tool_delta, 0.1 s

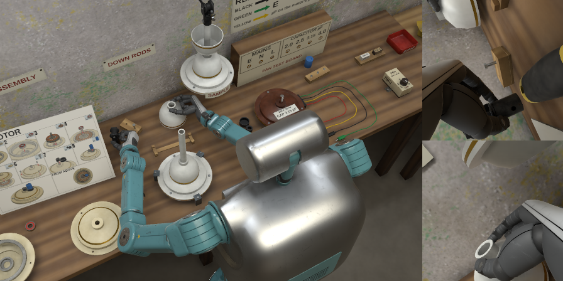R -130 1503 1110, -98 17 4, 4 0 100, 16, tips 15 25 124, 15 68 125, 6 44 64. L -339 1539 981, -76 47 45, -51 0 -86, 11, tips 16 -29 124, 15 -65 125, 7 -45 63. Base. Camera 2452, 1 84 53, 100 -1 0

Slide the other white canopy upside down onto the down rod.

R503500499500500500485t501517496i502484496m500500500 L496500498500500500489t501484495i502515495m500500500 B500500500
